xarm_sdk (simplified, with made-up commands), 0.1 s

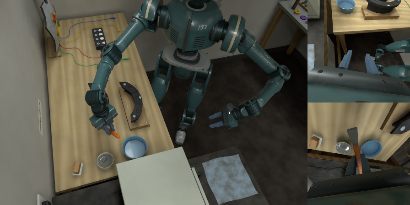R 647 -203 169, 12 27 -95, -91 42 1, 15. L 408 240 128, 18 -69 -70, -97 -24 -1, 40. Base. Camera 1092 90 1139, -56 -13 -82, -31 95 6
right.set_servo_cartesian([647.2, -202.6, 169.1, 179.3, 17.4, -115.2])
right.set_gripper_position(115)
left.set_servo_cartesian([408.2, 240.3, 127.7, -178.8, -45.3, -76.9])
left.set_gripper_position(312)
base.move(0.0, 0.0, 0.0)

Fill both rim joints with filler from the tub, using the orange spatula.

right.set_servo_cartesian([649.6, -201.8, 166.7, 179.1, 16.9, -115.3])
right.set_gripper_position(0)
left.set_servo_cartesian([410.6, 241.4, 126.0, -178.9, -45.3, -76.9])
base.move(0.8, 0.7, 0.0)
